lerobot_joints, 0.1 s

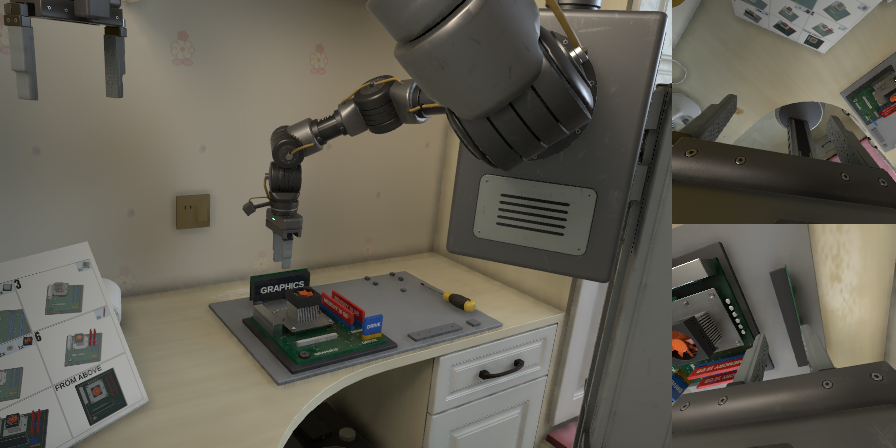R joints 84 23 -123 51 -58 17 -109, 634 -344 885, -1 0 -100, 80 -59 -1, 42. L joints 138 25 -133 84 -78 44 137, 556 310 1306, 0 0 -100, 0 -100 0, 110. Torso joints 850. Base. Camera 9 787 1351, 38 -88 -27, -91 -41 7
{"right_j1.pos": 83.7, "right_j2.pos": 23.0, "right_j3.pos": -123.1, "right_j4.pos": 51.2, "right_j5.pos": -57.8, "right_j6.pos": 16.8, "right_j7.pos": -108.8, "right_grip.pos": 38, "left_j1.pos": 138.3, "left_j2.pos": 25.1, "left_j3.pos": -133.0, "left_j4.pos": 84.2, "left_j5.pos": -77.8, "left_j6.pos": 44.0, "left_j7.pos": 137.0, "left_grip.pos": 100, "t1.pos": 850.3, "forward.pos": 0.0, "left.pos": 0.0, "turn_left.pos": 0.0}

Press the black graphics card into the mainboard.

{"right_j1.pos": 82.3, "right_j2.pos": 20.2, "right_j3.pos": -125.7, "right_j4.pos": 44.3, "right_j5.pos": -56.2, "right_j6.pos": 20.6, "right_j7.pos": -113.7, "right_grip.pos": 38, "left_j1.pos": 138.4, "left_j2.pos": 25.1, "left_j3.pos": -132.9, "left_j4.pos": 84.3, "left_j5.pos": -77.8, "left_j6.pos": 44.0, "left_j7.pos": 137.2, "left_grip.pos": 100, "t1.pos": 850.4, "forward.pos": 0.0, "left.pos": 0.0, "turn_left.pos": 0.0}
